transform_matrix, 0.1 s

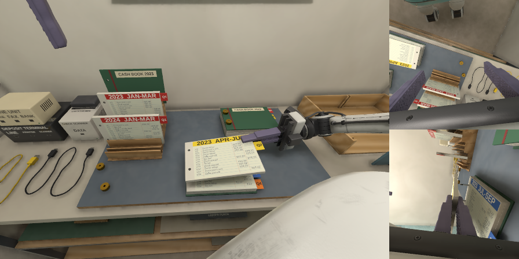R 348 -346 127, 36 92 -15, -6 -13 -99, 9. L 368 63 457, 0 0 -100, 0 100 0, 128. Base. Head -30 43. Camera 142 -41 492, 63 -36 -69, -50 -87 0
right matrix: 0.929 -0.064 0.365 0.348 -0.370 -0.130 0.920 -0.346 -0.012 -0.989 -0.145 0.127; gripper: 0.009
left matrix: -1.000 -0.001 0.000 0.368 -0.001 1.000 -0.002 0.063 0.000 -0.002 -1.000 0.457; gripper: 0.128
base: 0.000 0.000 0.000
head: -0.520 0.758

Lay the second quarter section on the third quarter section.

right matrix: 0.927 -0.065 0.369 0.348 -0.374 -0.131 0.918 -0.347 -0.011 -0.989 -0.146 0.119; gripper: 0.000
head: -0.518 0.757
